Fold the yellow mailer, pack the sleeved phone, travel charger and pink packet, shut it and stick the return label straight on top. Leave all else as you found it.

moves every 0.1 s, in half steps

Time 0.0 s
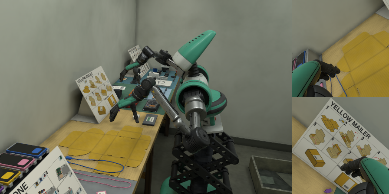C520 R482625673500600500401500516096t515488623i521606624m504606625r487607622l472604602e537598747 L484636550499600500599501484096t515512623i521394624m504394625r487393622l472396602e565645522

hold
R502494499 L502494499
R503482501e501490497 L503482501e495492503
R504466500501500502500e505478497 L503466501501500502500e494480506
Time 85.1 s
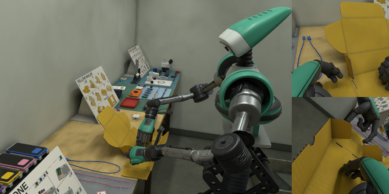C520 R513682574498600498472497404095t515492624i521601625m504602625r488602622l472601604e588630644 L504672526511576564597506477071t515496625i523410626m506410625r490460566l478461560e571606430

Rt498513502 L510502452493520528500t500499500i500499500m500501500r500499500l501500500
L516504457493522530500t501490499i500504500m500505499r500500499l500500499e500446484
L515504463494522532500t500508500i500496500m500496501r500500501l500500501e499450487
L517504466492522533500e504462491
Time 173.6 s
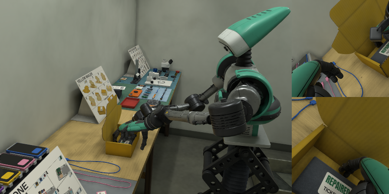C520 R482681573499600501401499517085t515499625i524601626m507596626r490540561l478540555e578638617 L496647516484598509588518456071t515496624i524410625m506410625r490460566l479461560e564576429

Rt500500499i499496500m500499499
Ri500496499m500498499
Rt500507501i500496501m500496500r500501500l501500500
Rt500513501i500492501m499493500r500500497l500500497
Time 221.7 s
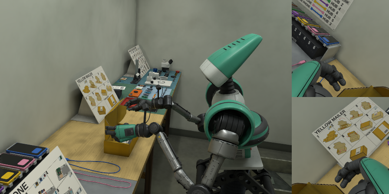C520 R485645610417531454451500587031t515524624i524571625m507569626r490541563l479540556e603676641 L471644541442531576579499561031t515476624i524429625m506431626r490459564l478460558e565676466

R515494517503472498500i500498500r500500502 L505494478496528500500r500500502
R502498515505464497500r500500502l500500502 L495498484493536500500
R493500516507462496500r500499501 L487500487493538500500r500501501
R491500515508462498500r500499501 L484500489493538500500r500501501
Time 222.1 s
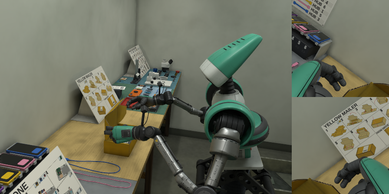C520 R487644613430534438433499574030t515524624i524569625m507569626r490541565l478539559e608667654 L471643538460535585591502542030t515476624i524430625m507431626r490459565l478461559e565668452

R489502513508462498500l501500501 L483500492493538500500
R488502512507462496500 L484500493493538500500
R487502513507460496500 L482502494493538500500
R485502514505462497500 L481504493494538499500
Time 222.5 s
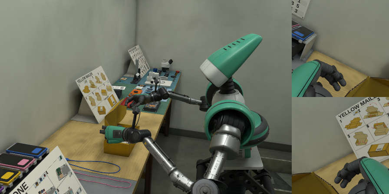C520 R485645614450539423416497554030t515524624i524569625m507569626r490540566l479539560e607652666 L469643537484539591599503516030t515476624i524430625m507431626r490460566l478461559e559653441

R486502516505462497500 L481504493493538500500
R485502514507462496500 L480502494493538500500
R482502513508462498500e457496496 L479502496493538500500
R480504510506462499500 L478502499493538500500
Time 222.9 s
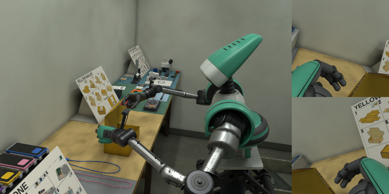C520 R483645617472543414405497530030t515524624i524569625m507569626r490540566l479539560e601645669 L466644536508544590599503489030t515476624i524430625m507431626r490460566l478461559e553646441

R479502508506462499500 L478504502493538500500
R478500506506460499500 L478502502493538500500
R477500505508460498500 L477502505493538500500
R469500503505468497500 L471500511494532501500
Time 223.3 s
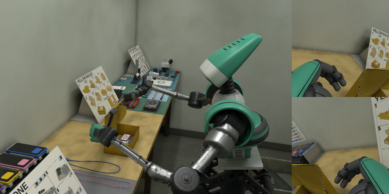C520 R480646618497547412400498502030t515524624i524569625m507569626r490540566l479539560e587648663 L462645536532548582593502463030t515476624i524430625m507431626r490460566l478461559e542649451

R454498502503480498500 L457500517496522500500
R456498501503490501500 L459498518497510499500
R474498500 L477498512
L495498503498500501500
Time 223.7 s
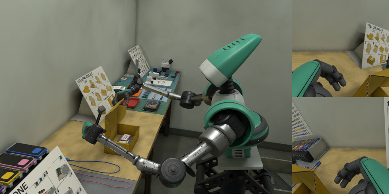C520 R473646618506549413400498492030t515524624i524569625m507569626r490540566l479539560e575646658 L456645539540549578589501454030t515476624i524430625m507431626r490460566l478461559e534647461

R502498499502502499500
hold
hold
R495500477499500498500m500499500 L505502523t500499500i500501501m500501500
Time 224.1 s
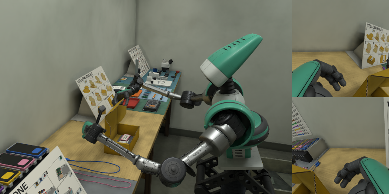C520 R472646618506549413400499493030t515524624i524569625m507569626r490540566l479539560e575646658 L456644539540549577588501453030t515476624i524430625m507431626r490460566l478461559e534647461

R491500454498500497500t500501500i500499500 L510500548501500497500t500497499i499500500m500502499
R491500442 L515498559t500492499i499502500m500504499r500500498l501500499
R493498446 L516496556t499500500i500501500m499500500r499500500l501500501e493500511
R496498448 L517500551m500499500r500500501
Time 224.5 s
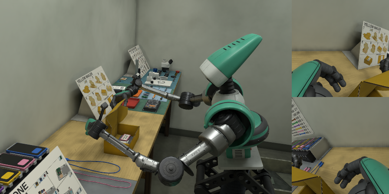C520 R471646608507548413400501493028t515525624i524568625m507568625r490540566l479539560e573647656 L458645549541549577588500453023t515470624i523432625m506434625r490460565l479461559e532647464

R496498451 L518498548t500505501r500500501
R495498454 L517500546t501504501m500499500
R496500455501500502500e494500494 L517500546t502503501
R507502465503500512500t502502500 L521502534502500511500t504501501
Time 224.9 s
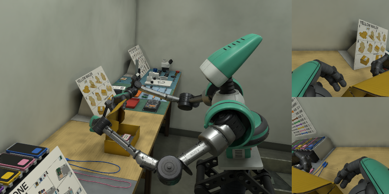C520 R470646599507549413400500492029t513524624i524568625m507568625r490540566l479539560e571648654 L461645558541549577588500453030t513477625i524431625m506432625r490460566l479461560e531648467

R520506479506500525500t502502500 L526504519505498523500
R529508487506500534500t502503500 L531508505507498531500t504498500
R533510489507500538500 L533508496509500537500
R533512492508500540500t502502500 L534512494508500540500t502497499
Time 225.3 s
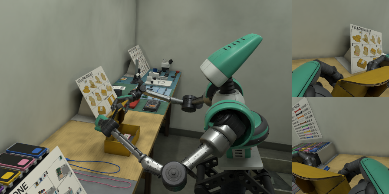C520 R474647596496553415402480492028t515525624i524570626m507568625r490540566l479539560e579653656 L466646560530553579587519454031t516477625i524432625m506432625r490460566l479461560e537653463

R531516490508500540500i499498500 L531514493508500540500t501497499
R530520491507498538500 L529516494510500539500t500497499
R528522492507498538500 L527520495510502539500
R525526492508498540500i499495499 L526524496508502540500
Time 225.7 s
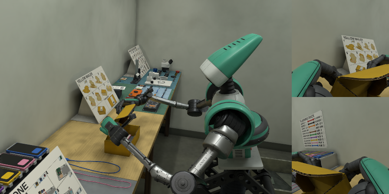C520 R479650595481554418411455490029t516526624i524571626m507568626r490540566l479539560e588659655 L472649559515555582578545456029t517475624i524431626m506432625r490460566l479461560e546660459

R524528493508500540500t500501500 L521528496508500540500t499499500i500502500
R519532493508500540500t499501500i500494498m499500499 L520530497510500539500t499496499i499504499m500502499r500500499l500500499
R516532495508500535500 L518530498509500537500t499492499i499506499m500504499r500500497l500500497
R510524496505500523500 L511520498506500525500
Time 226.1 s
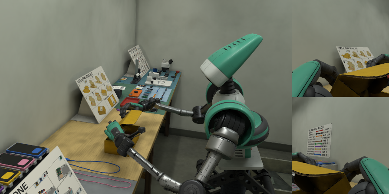C520 R483654594468552421425435488029t516525625i524570625m506568625r490540566l479539560e596669649 L475654558502552585564565459028t517475624i524431626m506433624r490460566l479461559e556669461

Ri499495499 Lr500500497l501500497
Rt498502500m500500501 Lt499496499r500500497l501499498
Lt499499499m500501500r500500497l501500498
Ri499495500 Lt499500500i500503500m500500501l500500498
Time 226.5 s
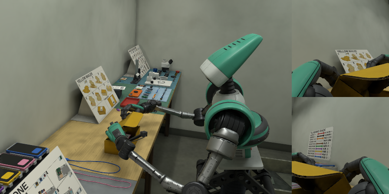C520 R483656594464550422430430487029t515525625i524569625m506569625r490540566l479539560e597670648 L476655558497551586559570460022t516471624i524433625m506435624r490460562l479460556e557670462

R501504513t499495499i499502500m501506500 L498502501t499501501i500502500r500499499l500500499
R506504534t499489499i499509500m501511500 Lm500499500r500499500l500500501
R510502550t499488499i499510500m500510500 Lm500499500r500499502
R510500555500498500500t500490500i500509500e512492516 Ll500500502
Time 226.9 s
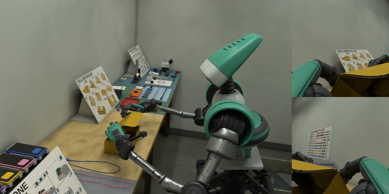C520 R485657599464551422429430487046t514516624i523576625m507578626r490540566l479539560e598670649 L475655558498551586559570460026t516473625i524432626m506434625r490459561l479460555e557670462

R509494549506502499500t501496500i501504500 Lt500500499r500500502l500500502
R509488537515508493500t501501500i501501500
R510476524523514491500 Lr500500501
R511472514529518489500 Lr500500501
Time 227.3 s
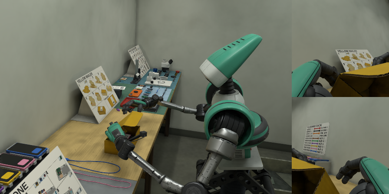C520 R486655607463557426427433485052t515512624i524580625m506579626r490540566l479539560e602664656 L475655558498551586559570460027t515474624i524432626m506434625r490459563l479460557e557671462

R509468511530520488500 Lt500499500l500501501
R508470509532520487500t500501500 Lr500500501
R508470509532520487500
R508470509532520487500
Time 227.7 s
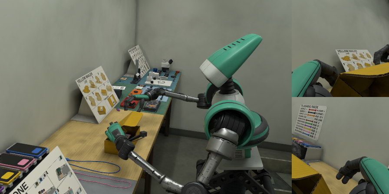C520 R488649610460576449419444482051t515514624i524579625m506579626r490540566l479539560e603649668 L475655558498551586559570460027t515475624i524432626m506434625r490459564l478461558e557671462

R508468509532520487500
R506466510532522487500
R506466506532522487500
R504466500532520487500
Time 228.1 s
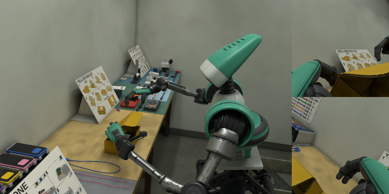C520 R489643613461588473412456483050t515514624i524579625m506579626r490540566l479539560e598643669 L475655558498551586559570460027t515475624i524432626m506434625r490459564l478461558e557671462

R504470491531520486500
R500472481527524486500
R499476463518528484500
R495478442508532483500
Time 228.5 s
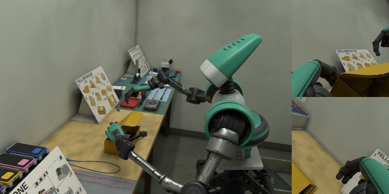C520 R490639611467594494407466490050t515514624i524579625m506579626r490540566l479539560e584642665 L475655558497551586559570460027t515475624i524432626m506434625r490459564l478461558e557671462

R489478425503534482500
R488478416500534481500
R491480421501530483500
R494488436502524487500
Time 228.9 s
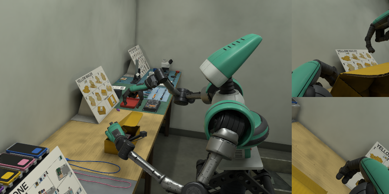C520 R489634594480598502403480514050t515514624i524579625m506579626r490540566l479539560e562639650 L475655558498551586559570460027t515475624i524432626m506434625r490459564l478461558e557671462

R495496449501516490500
R495504454
R496510458499502494500
R496514463
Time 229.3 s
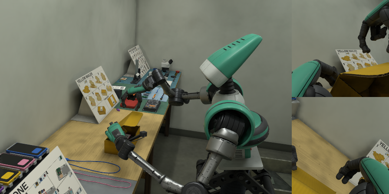C520 R488634584485599504403485521050t515514624i524579625m506579626r490540566l479539560e554637641 L475655558498551586559570460027t515475624i524431626m506433625r490459564l478461558e557671462

R496514467498500497500e487496480
R495512468498498497500
R496512470500498496500
R497514469500500496500
